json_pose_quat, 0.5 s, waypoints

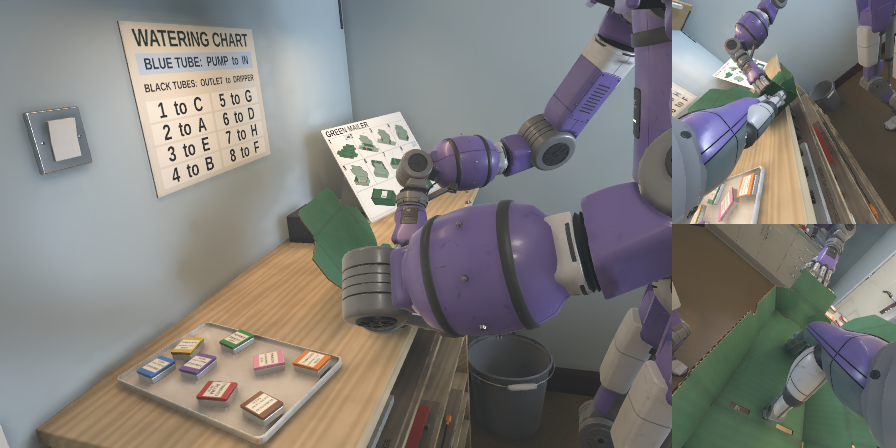R 400 -11 836, 1 2 -100, -8 100 2, 96, tips 16 -8 123, 21 106 124, 4 106 125, -12 107 121. L 357 309 859, 19 -17 -97, -8 98 -19, 29, tips 55 -104 74, 27 -143 97, 5 -152 104, -17 -142 101. Base. Camera 173 869 1241, 39 -87 -30, -92 -37 -11
{"right": {"position": [0.400, -0.011, 0.836], "rotation": [0.008, -0.039, 0.999, 0.011], "gripper": 0.096, "thumb": [0.016, -0.008, 0.123], "index": [0.021, 0.106, 0.124], "middle": [0.004, 0.106, 0.125], "ring": [-0.012, 0.107, 0.121]}, "left": {"position": [0.357, 0.309, 0.859], "rotation": [0.089, -0.051, 0.991, -0.090], "gripper": 0.029, "thumb": [0.055, -0.104, 0.074], "index": [0.027, -0.143, 0.097], "middle": [0.005, -0.152, 0.104], "ring": [-0.017, -0.142, 0.101]}, "base": [0.000, 0.000, 0.000]}

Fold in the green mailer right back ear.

{"right": {"position": [0.398, -0.013, 0.828], "rotation": [0.002, -0.038, 0.999, 0.000], "middle": [0.004, 0.107, 0.126], "ring": [-0.012, 0.106, 0.122]}, "left": {"position": [0.348, 0.237, 0.917], "rotation": [0.005, -0.124, 0.992, -0.018], "gripper": 0.030, "index": [0.027, -0.144, 0.096], "middle": [0.003, -0.153, 0.101], "ring": [-0.017, -0.145, 0.097]}}
